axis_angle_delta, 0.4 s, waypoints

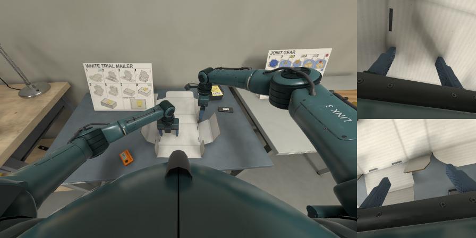R 593 -126 114, 2 0 -100, 100 -7 2, 110. L 485 54 15, 0 0 -100, -2 -100 0, 79. Base. Head 0 50. Camera 104 1 602, 65 0 -76, 0 -100 0

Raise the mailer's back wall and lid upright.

right position: 0.1 0.0 -2.9; rotation: 0.00 0.45 0.89 3.4
left position: -0.2 0.1 -1.3; rotation: 0.98 0.18 0.10 1.6; gripper: 8.0
base: 0.0 0.0 0.0
